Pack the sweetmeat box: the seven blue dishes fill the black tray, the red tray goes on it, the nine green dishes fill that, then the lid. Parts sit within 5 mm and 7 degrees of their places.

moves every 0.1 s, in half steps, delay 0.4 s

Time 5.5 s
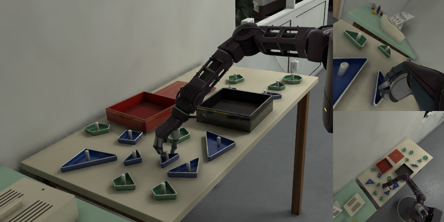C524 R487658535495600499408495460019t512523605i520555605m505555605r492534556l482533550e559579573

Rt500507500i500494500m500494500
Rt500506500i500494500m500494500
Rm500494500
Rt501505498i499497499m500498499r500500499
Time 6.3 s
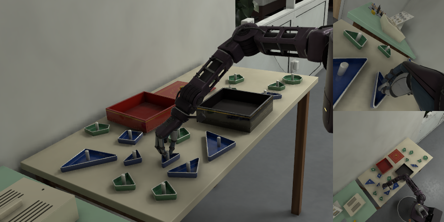C524 R487657535495600499408495460006t512530606i520549606m505548606r492534556l482533550e559579573

R509450484500492500500e513482512
R515450472500478500500
R525456459500464500500
R534468448500452500500t501505499r500501499
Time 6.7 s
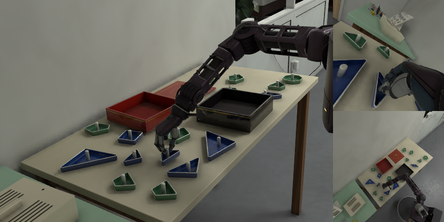C524 R488653535496600499409495460006t512531605i520550606m505549605r492534553l482533547e561576574

R542480444500446500500
R547486445498444499500
R549488449498442499500
R550490454500442500500
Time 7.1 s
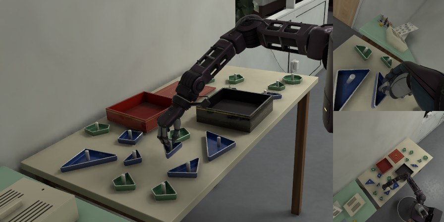C524 R492644527496600498421495439006t512531605i520550606m505549605r492534552l482533547e562572575

R552490458500444500500
R556488463498442499500
R558488470500442497500e500508500
R560490479501442498500e498502499
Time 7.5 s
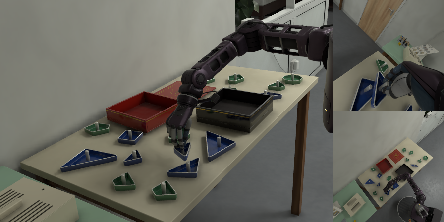C524 R502642517497600496452495412006t512530605i520550606m505549605r492534551l482533547e564578576

R562488483500442500500
R564488486498444499500
R567492492500444497500
R568490497501442498500e500494500
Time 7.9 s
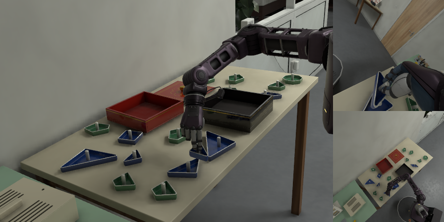C524 R515639511499600495493495400006t512530605i520550606m505549605r492534551l482533547e564580576

R569490503501442498500e498486499
R566490508501446498500e498488499
R559492510501450498500e498492499
R544494507501466498500e500492500
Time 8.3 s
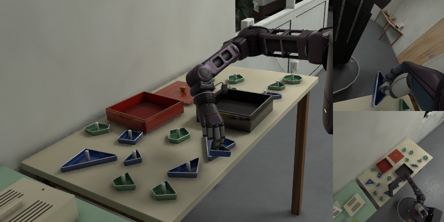C524 R528637510501600495535495406006t512530605i520550606m505549605r492534551l482533547e564581577

R529496504501482498500e502486504
R515498503
hold
hold
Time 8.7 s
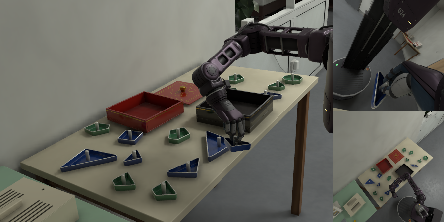C524 R540635511503600495564494424006t512530605i520550606m505549605r492534551l482533547e564578577

hold
hold
hold
R502502497
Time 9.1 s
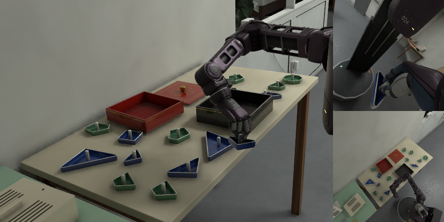C524 R542635512504600496567494426006t512530605i520550606m505549605r492534551l482533547e565577577

hold
hold
hold
B500498500
B500493498
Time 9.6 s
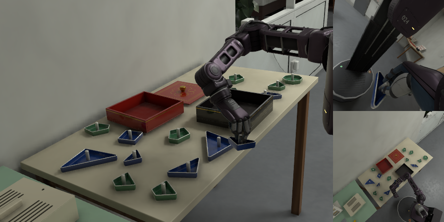C524 R542635512504600496566494425006t512530605i520550606m505549605r492534551l482533547e564577577

B501485497
B502477495
B502469493
B502462492
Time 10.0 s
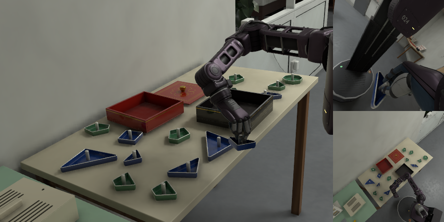C524 R543635513504600496566494425006t512530605i520550606m505549605r492534551l482533547e565577578

B502456491
B503450490
B503446488
B503443488
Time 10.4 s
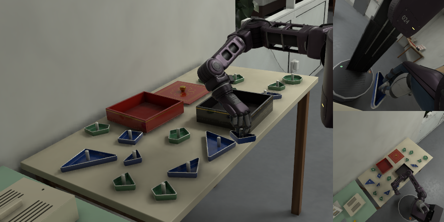C524 R546635527504600496565494424006t512530605i520550606m505549605r492534551l482533547e570577592

B503440487
B503438487
B503437486
B503437487
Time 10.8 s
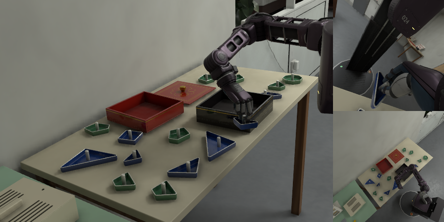C524 R553635552504600496562494422006t512530605i520550606m505549605r492534551l482533547e578577616

B503439487
B503442488
B503447489
R499498494 B503451490
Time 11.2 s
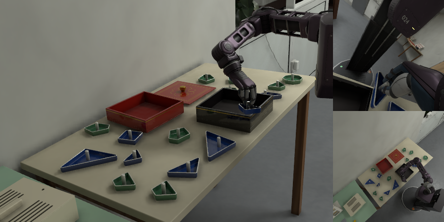C524 R562635582503600495559494419006t512530605i520550606m505549605r492534551l482533547e590577644

B503457490
B502463492
B502469493
B501476495
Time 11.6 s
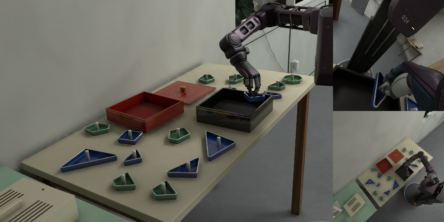C524 R571635607503600495556494417006t512530605i520550606m505549605r492534551l482533547e601577669

B501485497
B500493499
hold
hold
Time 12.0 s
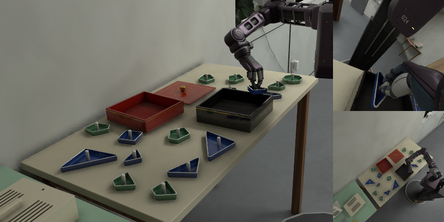C524 R576635622503600495554494416006t512530605i520550606m505549605r492534551l482533547e607577683

hold
hold
R498506503503496495500
R494512505508494489500
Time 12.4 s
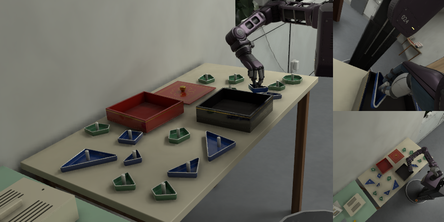C524 R577635623503600495554494416006t512530605i520550606m505549605r492534551l482533547e608577684

R493524503
R497532500e484496491
R501538498502500501500e489496492
R501536498
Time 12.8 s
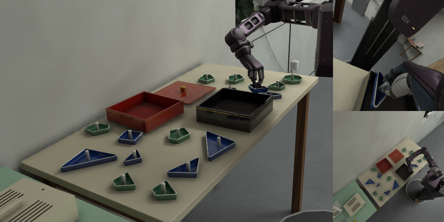C524 R576637624507600498556494417006t512530605i520550606m505549605r492534551l482533547e606578683

R502534497
R501528498
R501526498
R500522497
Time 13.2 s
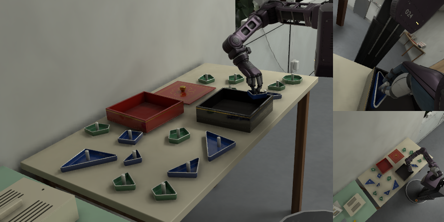C524 R576644625508600499556495417006t512530605i520550606m505549605r492534551l482533547e604579681

R501518496
R501514498
R501508498
hold
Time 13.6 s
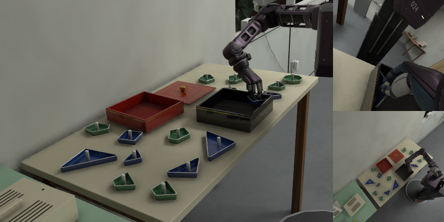C524 R576650625508600499556495417006t512530605i520550606m505549605r492534551l482533547e603582681

hold
R501500498
hold
hold
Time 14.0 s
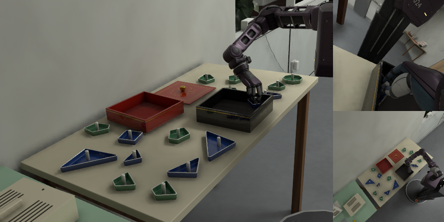C524 R576652625508600499556495417006t512530605i520550606m505549605r492534551l482533547e603584680

R500496497
R500494497
R501494496501504496500
R502498497500506493500
R502502497499506494500
R501504498
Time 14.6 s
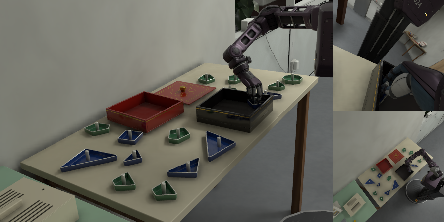C524 R576652625508600499556495417006t512530605i520550606m505549605r492534551l482533547e603584680

R500504497500500500500
hold
hold
hold
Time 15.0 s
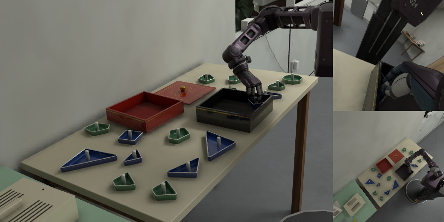C524 R576652624512599499553493415006t512530605i520550606m505549605r492534551l482533547e603584680

Rt500502499i500498499m500499500
Rt501500500i500499500m500499500
Rt500498500i500502500m500502500
Rt500496500i500504500m500505500
Rt500493500i500507500m500508500r500500501l500500501
Ri500505500m500505500r500500502
Rt500497500i500502500m500502500l500500501
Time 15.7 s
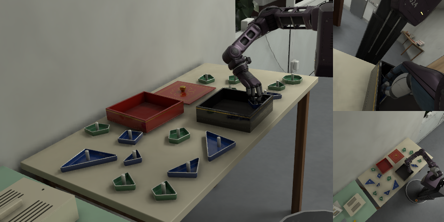C524 R576653624511599499553493416007t513530605i520550606m505549606r492534551l482533547e603585680

Rr500500502l500500501
Rl500500501
Rr500500502l500500501e509518504
Re515534506
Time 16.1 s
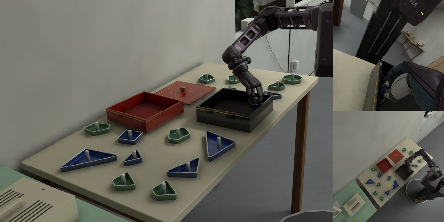C524 R576653624511599499553493416020t513523605i520556606m505556605r492534553l482533547e603585680

Rl501500501e517540504
R501496498e515534503
R501486498e512518504
R501474496e508504503
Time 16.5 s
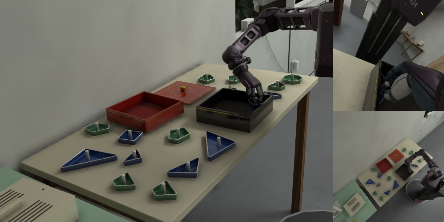C524 R576653624511599499553493416020t513523605i520556606m505556605r492534555l481533549e604588681

R497460490e500488503
R490454480500508500500
R476456461499520502500
R464468440499534502500
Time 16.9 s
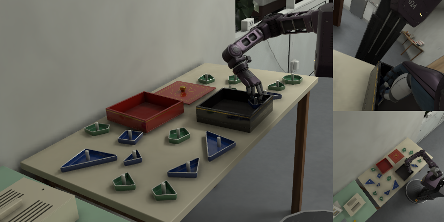C524 R576650624511599499553493416020t513523605i520556606m505556605r492534555l482533549e607593681

R449486417500546503500
R440500401499554504500e457498467
R435506392499558504500
R433506391499562504500
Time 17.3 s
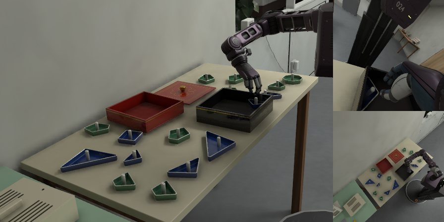C524 R571641617510599497541493409020t513523605i520556606m505556605r492534555l482533549e604590680

R433508391501560506500
R431508390500560507500e438474431
R431510390500560507500e436468418
R434510389501560506500e440482405
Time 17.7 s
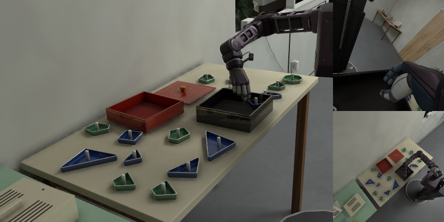C524 R558642595507600494501494400020t513523605i520556606m505556605r492534555l482533549e593589671

R436512390501560506500l500499501e449504400
R440514401503554507500e464532403
R451520421503546507500e480560414
R465524443502534504500e495566435
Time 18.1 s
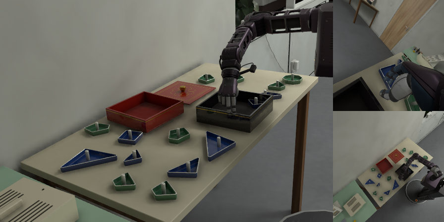C524 R543644572501600494459495409020t513523605i520556606m505556605r492534555l482533549e580585653

R480522469500518503500e502554460
R492518487
R498510496
hold
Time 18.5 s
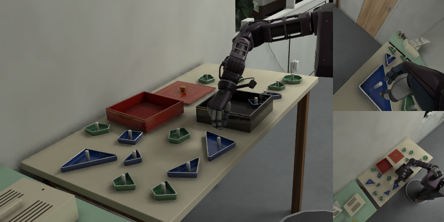C524 R533648555498600496432495427020t513523605i520556606m505556605r492534555l482532550e575594635

hold
hold
hold
hold
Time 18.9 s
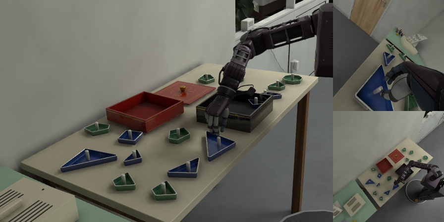C524 R531650553496600496430495429020t513523605i520556606m505556605r492534555l482532550e575598633

R500500500
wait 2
R503512500e506520499
R503524500e511538495
R501530498e513540495
R500528500e512534494
R501520498e509528494
R501512498e506520495
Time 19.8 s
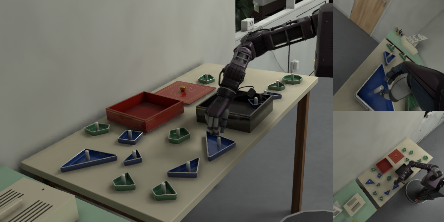C524 R532653554496600496430495429020t513523605i520556606m505556605r492534555l482532550e577602633

Re504510498
R503502500
hold
hold
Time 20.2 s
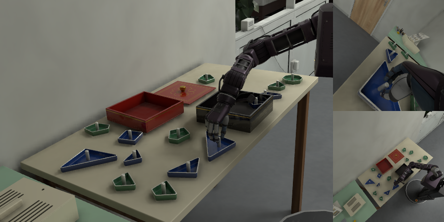C524 R531657553496600496430495429020t513523605i520556606m505556605r492534555l482532550e579608632

Rt500507500i500492500m500495500
hold
Rt500507499i500492499m500494499
Rt500507500i500492499m500494500
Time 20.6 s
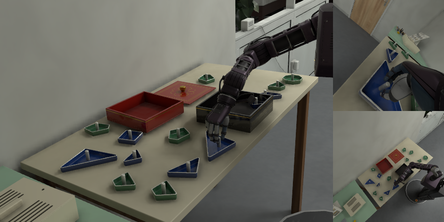C524 R532658554496600496430495429020t513523605i520556606m505556605r492534555l482532550e579608632

Rt500503500i499497499m500495500
Rt500505498i499497499m500499499l500500499
Rt501509496i498496498m499497497r500500498l500500498
Rl501500498
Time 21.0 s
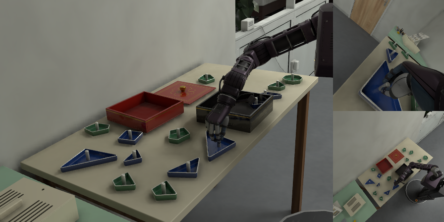C524 R532658554496600496430495429006t513530605i521548606m506550606r492534555l482532550e579608632

R500498500t501510497i499494498m500495498r500500498l501500498
R500488500r500500498l501500498
R500474500r500500498
R504456505500496500500r500500498l500500498
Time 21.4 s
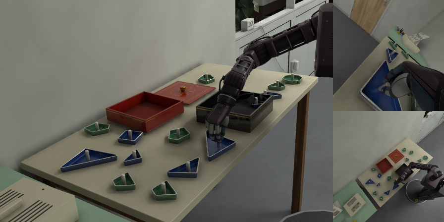C524 R532658554496600496430495429005t513531604i520547606m505550605r492534554l482532549e579608632

R507442517500490500500
R514438539500476500500r500500498l500500498
R519440560501462498500
R524448581501452498500r500500498l500501499
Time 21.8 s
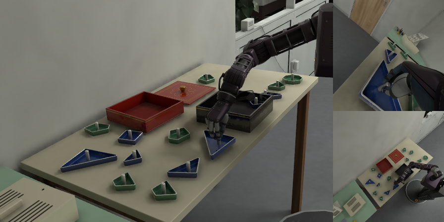C524 R532653554496600496431495428004t512531605i521546606m506550606r492534552l483532547e578606633

R528456591500444500500
R529464597500440500500
R531470598501440498500r500501499l500501499
R529476597500440497500
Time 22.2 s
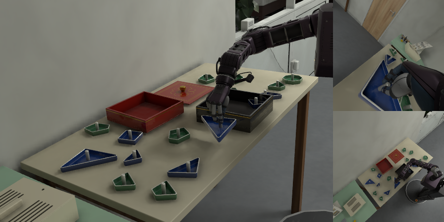C524 R535641566498600496450495413004t512531605i521546606m506550606r492534550l482533545e579597647

R528482591498442499500
R526492577500448500500e516484529
R520502561501458498500t502509497m499494497r499501499l500501500e508472520
R514508539501474498500e503476512
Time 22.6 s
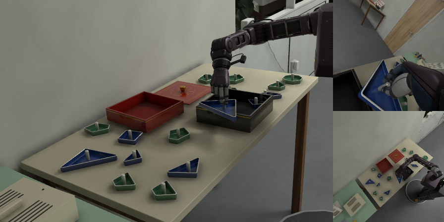C524 R541634587499600495491495400004t512531605i521546606m506550606r492535548l482534544e586594661

R508512520501488498500e503488507
hold
hold
hold
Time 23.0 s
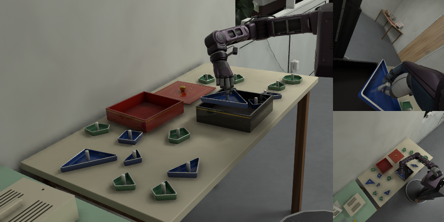C524 R545634601501600495521494402004t513531605i521546606m505550605r491536548l482535543e589591666

hold
hold
hold
R501498496
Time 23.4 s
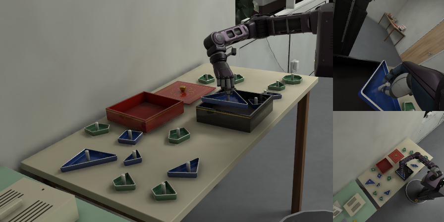C524 R546635602501600495523495403004t513531605i521546606m505549605r491536548l482535543e589590666

hold
hold
hold
R503506500494504505500
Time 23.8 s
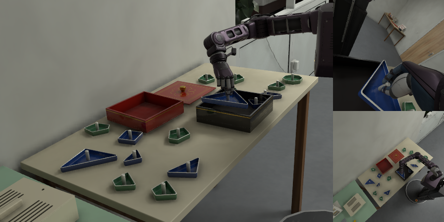C524 R546635602501600495523495403004t513531605i521546606m505549605r491536548l482535543e589590666

R505516503486510510500
R505528503489508509500
R502534501
R501538496
